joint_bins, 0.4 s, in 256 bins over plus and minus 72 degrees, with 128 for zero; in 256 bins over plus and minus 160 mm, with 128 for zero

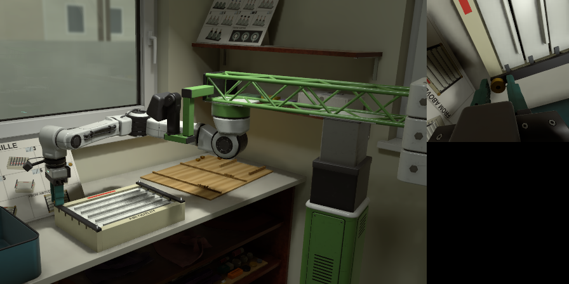R joints -11 96 -92 86 96 -89 -152, 753 443 97, 0 0 -100, -93 37 0, 31. Torso joints 267. Base. Camera -445 1355 678, 51 -82 -25, -84 -54 3

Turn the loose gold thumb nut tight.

128 128 128 128 128 128 128 55 128 128 128 128
